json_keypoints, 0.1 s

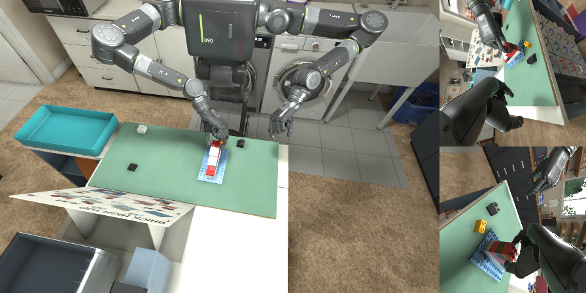R 439 56 92, 58 -3 -81, 3 100 -1, 22, tips 12 21 124, 15 71 125, 7 45 63, -10 43 56, -22 42 51. L 369 302 110, 45 25 -86, -49 87 0, 31, tips 15 -15 125, 15 -79 125, 6 -43 74, -10 -40 66, -22 -39 60. Base. Camera 930 170 781, -57 -11 -81, -18 98 -1
{"right": {"points": [368.7, 59.6, 189.4, 438.0, 35.5, 92.2, 439.2, 77.3, 91.7], "thumb": [12.5, 21.3, 123.6], "index": [14.7, 71.3, 124.9], "middle": [6.6, 44.7, 63.3], "ring": [-10.1, 43.0, 56.2], "little": [-22.2, 41.7, 50.9]}, "left": {"points": [315.3, 272.7, 212.9, 356.9, 324.4, 109.8, 381.5, 280.2, 110.0], "thumb": [15.2, -15.4, 124.6], "index": [14.7, -78.5, 125.4], "middle": [5.7, -43.3, 74.2], "ring": [-9.7, -40.4, 65.7], "little": [-21.7, -39.2, 59.5]}, "base": [0.0, 0.0, 0.000]}

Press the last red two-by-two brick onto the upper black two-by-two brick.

{"right": {"points": [371.1, 56.2, 205.0, 439.2, 26.8, 107.3, 441.0, 77.8, 106.6], "thumb": [14.5, 15.3, 123.6], "index": [14.7, 78.3, 124.9], "middle": [6.6, 44.0, 68.6], "ring": [-10.1, 41.0, 63.2], "little": [-21.2, 39.7, 56.9]}, "left": {"points": [315.2, 272.8, 212.6, 356.9, 324.6, 109.6, 381.5, 280.4, 109.7], "thumb": [15.1, -14.6, 124.6], "index": [14.6, -77.8, 125.4], "middle": [6.2, -43.5, 73.9], "ring": [-9.7, -41.0, 65.2], "little": [-21.6, -39.2, 59.7]}, "base": [0.0, -0.1, 0.000]}
